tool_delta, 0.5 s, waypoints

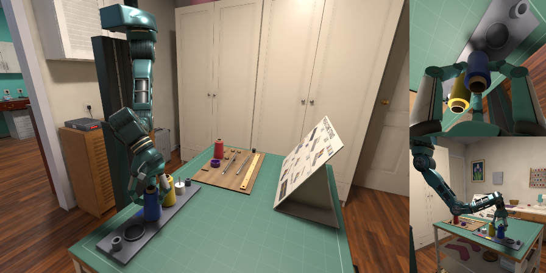R -161 365 495, 0 100 0, -92 0 40, 43, tips 0 -30 152, 26 15 152, -25 15 152. Base. Camera 452, 0 32 95, 100 0 0

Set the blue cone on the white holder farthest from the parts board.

R500500501500500500505t500496500i503502500m497502500 B500500500
